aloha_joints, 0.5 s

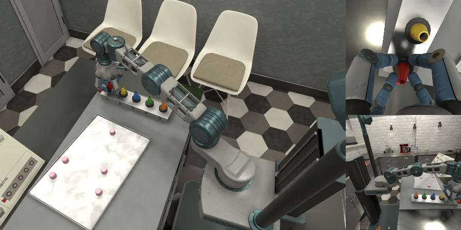R joints 27 -5 65 25 -11 90 -68, 716 -260 78, 1 -1 -100, 54 84 0, 34, tips 0 -27 157, 27 0 157, 0 27 157, -27 0 156. Torso joints 583. Base. Camera 228 496 993, 13 -59 -79, -96 -28 5
[0.470, -0.092, 1.130, 0.430, -0.187, 1.568, -1.191, 0.21, 0.000, -0.027, 0.157, 0.027, 0.000, 0.157, 0.000, 0.027, 0.157, -0.027, 0.000, 0.156, 0.583, 0.000, 0.000, 0.000]

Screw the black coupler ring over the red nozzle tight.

[0.501, -0.128, 1.154, 0.386, -0.260, 1.588, -0.616, 0.12, 0.000, -0.023, 0.155, 0.022, 0.000, 0.155, 0.000, 0.022, 0.155, -0.023, 0.000, 0.155, 0.583, 0.000, 0.000, 0.000]
